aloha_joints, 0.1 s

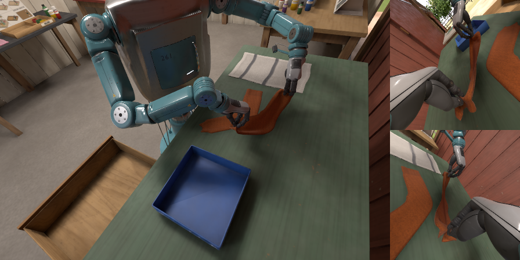R joints 57 10 -57 94 51 -69 -4, 476 74 906, 3 7 -100, 38 92 8, 0, tips 13 37 124, 19 43 123, 5 47 125. L joints 10 67 -6 112 81 -54 -27, 456 351 906, 12 -1 -99, -72 69 -10, 0, tips 14 -36 125, 24 -47 125, 3 -48 126. Torso joints 298. Base. Camera 818 -243 1437, -59 24 -77, 48 87 -10
[0.166, 1.172, -0.105, 1.948, 1.416, -0.942, -0.473, 0.00, 0.014, -0.036, 0.125, 0.024, -0.047, 0.125, 0.003, -0.048, 0.126, 0.988, 0.182, -0.996, 1.639, 0.894, -1.209, -0.072, 0.00, 0.013, 0.037, 0.124, 0.019, 0.043, 0.123, 0.005, 0.047, 0.125, 0.298, 0.000, 0.000, 0.000]

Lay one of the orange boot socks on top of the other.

[-0.154, 1.238, 0.120, 2.124, 1.379, -0.870, -0.300, 0.00, 0.017, -0.055, 0.118, 0.019, -0.037, 0.120, 0.004, -0.042, 0.123, 0.951, 0.259, -0.988, 1.763, 0.942, -1.233, -0.094, 0.00, 0.017, 0.054, 0.118, 0.019, 0.037, 0.120, 0.005, 0.042, 0.122, 0.297, 0.000, 0.000, 0.000]
